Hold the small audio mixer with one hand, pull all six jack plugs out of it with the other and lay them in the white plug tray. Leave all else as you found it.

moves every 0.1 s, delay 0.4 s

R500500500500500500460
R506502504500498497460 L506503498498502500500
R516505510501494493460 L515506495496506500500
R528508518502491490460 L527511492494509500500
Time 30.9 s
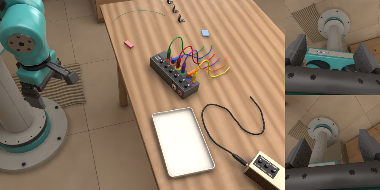C552 R437643362501600500474500404094 L429633465499600500474499404094

R538510524502490487460 L538515488492510499500
R543512528502489486460 L544518486491510497500
R544513529503488486463 L545519486491510496500
R544513530503488486500 L545519486492510495500
R544512530503489485500 L546519485492509494500
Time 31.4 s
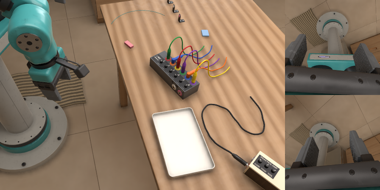C552 R448646369515599503486505401054 L440638462499600491462491408094

R544513530503489485500 L546519485491509493500
R545513530502488485500 L546520485491508493500
R544513530502488485500 L546520485491508492500
R544512529503489486500 L546520485492507490500
R543512529503489486500 L545519485492507489500
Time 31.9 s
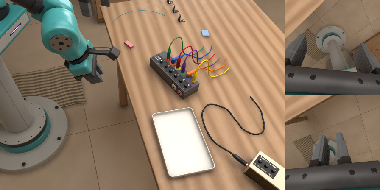C552 R472653385538592514510511401017 L465648454506597475445482418094

R542513530503489486500 L545520484492507488500
R541513529502489486500 L544520484493506487500
R541512529502489486500 L542520484494506487500
R540512528503489486500 L540520483494506486500
R538513527503489486500 L538520483494505485500
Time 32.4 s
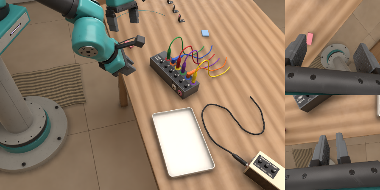C552 R495660402556578528533510406017 L490659446518589459431482430094

R532512523503489487500 L531518485495505486500
R523509517502490489500 L520513488496505487500
R514505510502493492500 L511508491497503490500
hold
hold
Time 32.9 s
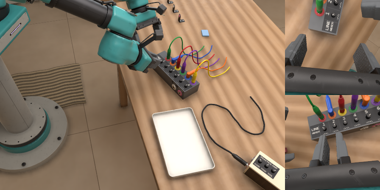C552 R517667418566560545555502416017 L512671437536577447420496440094

R500499499500500499500 L500499500
hold
R500500500
L500500500
R503499500 L502502500
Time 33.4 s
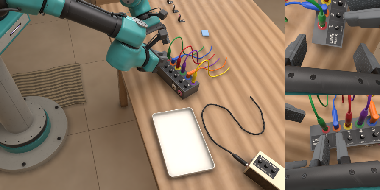C552 R519668419567556548558500419017 L514672436540574445419500441094

R509498501 L506507499500501500500
R515500504 L509513497
R518506508 L509517494
R518509510 L508518492
R515509510 L507516492
R511507507 L505512493
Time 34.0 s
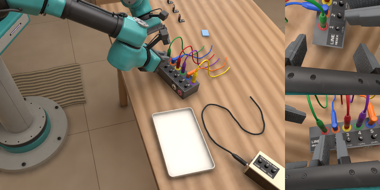C552 R522668420567556548558500419017 L515674436539574445419500442094

R508506505 L503508495
R505504503 L502505496
hold
R501500500
R500500500500500500483 L500500501499501500461
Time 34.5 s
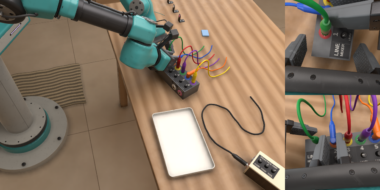C552 R530672424567556548558500419017 L519682432539574445419500442094

hold
R500500500 L500500500500500500500
hold
L500500500
hold
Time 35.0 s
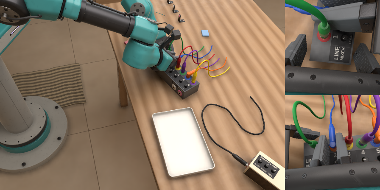C552 R531672425567556548558500419013 L520683432539573444418500443087

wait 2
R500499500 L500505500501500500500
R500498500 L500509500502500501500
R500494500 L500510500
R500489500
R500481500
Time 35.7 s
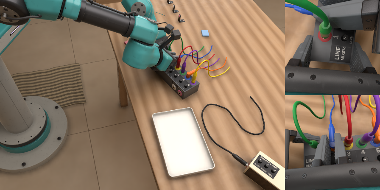C552 R531672425567556548558500419012 L520683431539573444418500442070

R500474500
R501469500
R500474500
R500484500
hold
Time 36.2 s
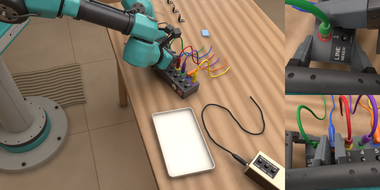C552 R531668425567556548558500419013 L520683431539574445418500442070

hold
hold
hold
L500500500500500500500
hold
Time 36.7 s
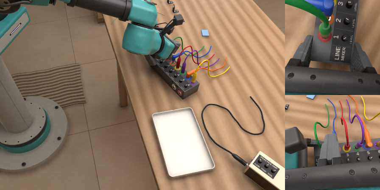C552 R531658425567556548558500419000 L520683431539574445418500442070

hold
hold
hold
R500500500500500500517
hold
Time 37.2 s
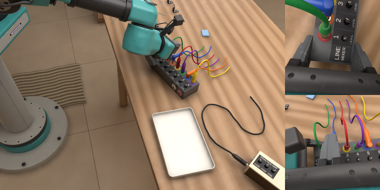C552 R531658425567556548558500419000 L520683431538574445418500442070

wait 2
R500501500
R500507500
R500515500
R501519501
R501519501 L501501500
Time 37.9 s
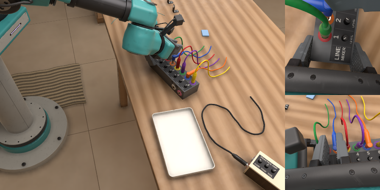C552 R531658425567556548558500419017 L520683431538574445418500443070

R500515501 L501505500
R500510500 L501509500
R500506500 L501510500
hold
hold
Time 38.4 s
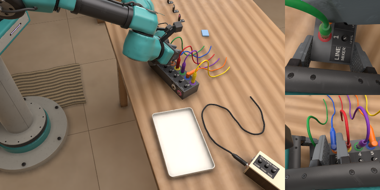C552 R531667425567556548558500419017 L519683431538575445418500442070

R500500500500500500483
hold
hold
R501501500
R501500500
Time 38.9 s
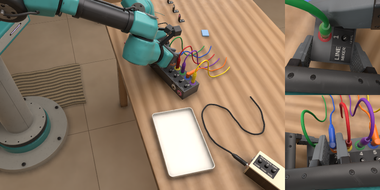C552 R531669425567556548558500419017 L519683431538574445418500443070

R501497500
R501493500
R501487500
R500484500
R500482500
R501481500
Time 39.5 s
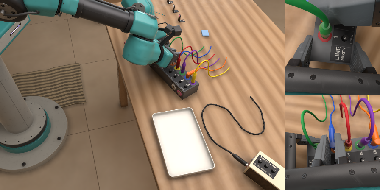C552 R531668425567556548558500419012 L520683431538574445418500442070

R501488500
R500496500
hold
hold
R502488495503506502500
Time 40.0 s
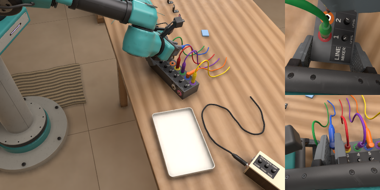C552 R531659425567556548558500419012 L520683431538574445418500442070

R502477489507512504500 L501509500
R502472478508515504500 L501505500500500499500
R503476467509516504500 L501501500499500499500
R504480458509516504500 L501500500
R504488454509516505500
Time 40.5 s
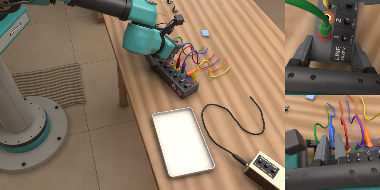C552 R531655424569555546553504415012 L520683431538574445418500442070

R504494453509516505500
R503498452509516504500
R503503451509516504500
R503506452509516504500
R503509453509516504500
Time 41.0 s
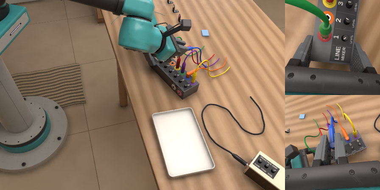C552 R533644404576555534525523406012 L520683431538574445418500443070

R503511453509516504500
R503515455509516505500 L501500500499499499500
R502518455509517505500
R502521457509517504500
R502525459509516504500
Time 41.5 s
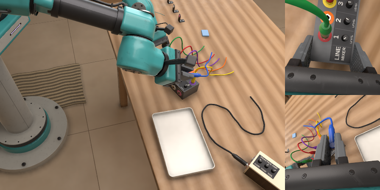C552 R535647377580557520494540409012 L520683431538574445418500443070

R502529463509516504500
R501531468509516504500
R501533474509516504500
R500533480509516504500
R500530487508515504500
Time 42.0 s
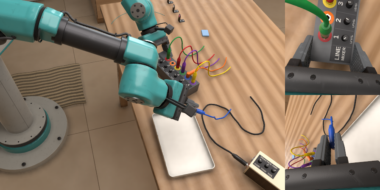C552 R537658354578562506464553424012 L520683431539574445418500442070

R500526492507514504500
R500520496507512504500
R499514498506510503517
R500507499503506501500
hold
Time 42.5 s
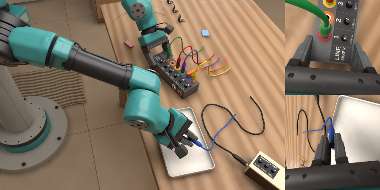C552 R538675342573568495440560447012 L520683431539574445418500442070

R500500501
R500499501500500500500
R500500500
hold
hold
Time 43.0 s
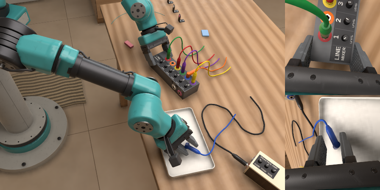C552 R538680341570571491433561459029 L520683431539574445418500442070

hold
hold
R500499501500499500500
R498494503498493500500
R495489505495487499500
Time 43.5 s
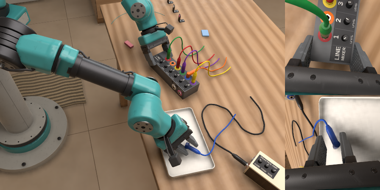C552 R538680341570571491432561459029 L520683431539574445418500442070

R493486510493483499500
R493486514493483499500
R493487519494483499500
R493488521494483500500
R494488523494483500500
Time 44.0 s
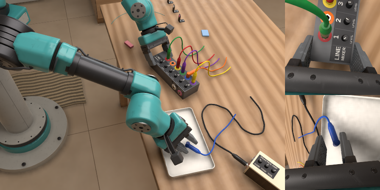C552 R536677343571570497439560447029 L520683431539574445418500442070

R494490525494483499500
R494491526494483499500
R495493527494483499500
R496493527494483499500
R495494527493483500497
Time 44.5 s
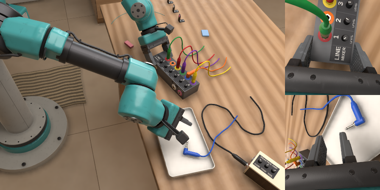C552 R532670354571569511461552424029 L520683431539574445418500442070

R495494526493483499500
R495494527494483499500
R496496527494483499500
R496496527494483499500
R496497527494483500500
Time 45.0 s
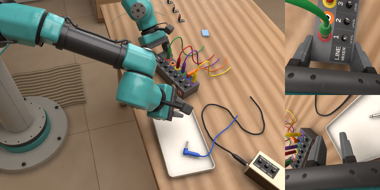C552 R529666370566570526492541409026 L520683431539574444418500442070

R496497527494483500500
R496498527494483499500
R496498527494483499500
R497498527493483499500
R497498526493483499500
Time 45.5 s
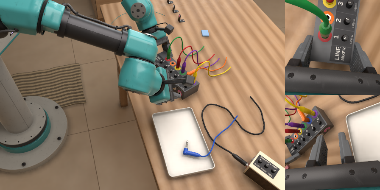C552 R526664384558573536519531407026 L520683431539574445418500442070

R497498527494483499500
R497499527494483499500
R497500527494483499500
R497500527494483499500
R497500526493484499500
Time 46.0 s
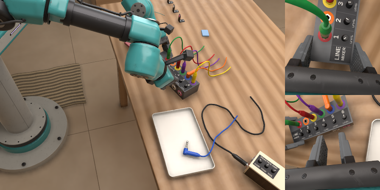C552 R524663398547577544549519415026 L520683431539574445418500442070

R498501526493483499500
R499502524494483499500
R499504522494483499500
R499504518494483499500
R500505512494485499500
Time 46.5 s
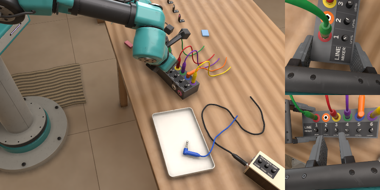C552 R522663413534582547574508433026 L520683431539574445418500442070

R501503506496491500500
R500501502
R500500500500499500500
hold
hold
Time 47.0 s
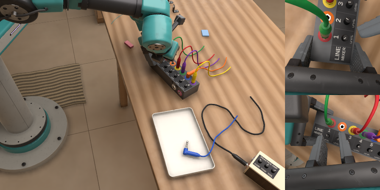C552 R522665422522586545590500457026 L520683431539573444418500442070

R503506505
R506511510
R507513513
R506511512 L500501500
R505509510 L500505500500500500500
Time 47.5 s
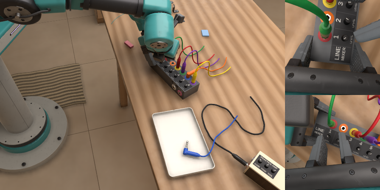C552 R522665422521587545591500459026 L520683431539574445418500442070

R503506507 L500509500501500500500
R502503504 L500510500
hold
hold
R500500500500500500474
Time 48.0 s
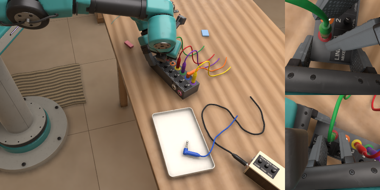C552 R525671428520587545591500459026 L520683431539574445418500442070

hold
hold
hold
R500501500
hold
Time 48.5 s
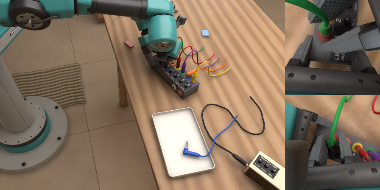C552 R525671429521587545591500459019 L520683431539573444418500442070

R500500500
R500495500
R500489500
R500481500
R500474500
R500468500
R500472499 L500510500
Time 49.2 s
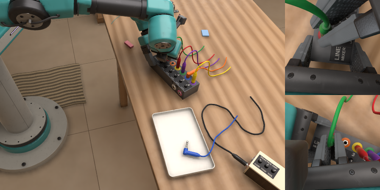C552 R525671429521587545591500459012 L520683431539574445418500442070

R500484499
hold
hold
R501501500
hold
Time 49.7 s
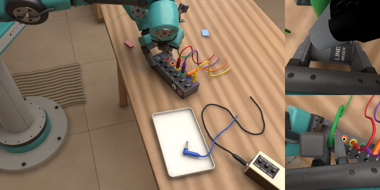C552 R525658429521587545591500459012 L520683431539574445418500442070

hold
R501498489496497497500
R501497475492494494500
R502499461490492493500 L500505500
R502502452488490492500 L500501500499500499516
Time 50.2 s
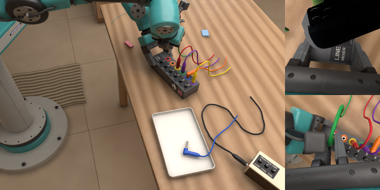C552 R525658429521587545591500459012 L520683431539574445418500442070

R502504449487490491500 L500500500
R502505447487490491500
R502507447488490491500
R502508447488490491500
R503508447487490491500
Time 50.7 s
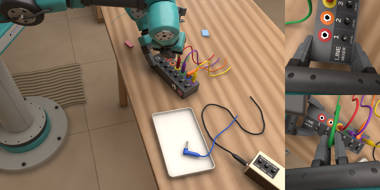C552 R526657411526590534595483473012 L520683432539573444418500442077

R503509449487491492500 L501500499
R503511448487491491500 L505501493
R502512448487490491500 L509501487
R502513448488490491500 L511501483
R503514450488490491500 L511501484
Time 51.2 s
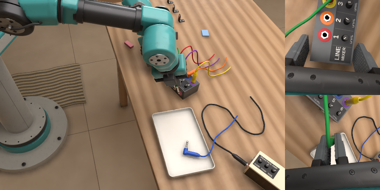C552 R528662382536591518593463498012 L520683431540573444418500442086

R503516452488491491500 L509501487
R502516458488491492500 L506501492500500500469
R502516463488491492500 L503500495
R502517469489492492500
R502517477491493493500 L500500500
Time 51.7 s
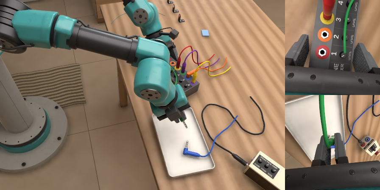C552 R530669354549587506583451525012 L525684424539573444418500442086

R501516483492493494500
R501513490492494494500
R501510496493495495517
R501505499496497497500
hold
